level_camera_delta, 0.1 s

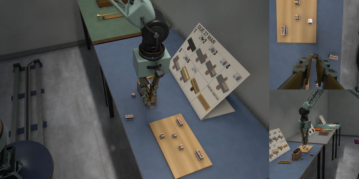R 60 673 570, 0 100 -1, -98 0 -22, 14. Camera 818, 0 74 68, 100 0 0

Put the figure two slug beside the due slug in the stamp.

R501486561501495500487
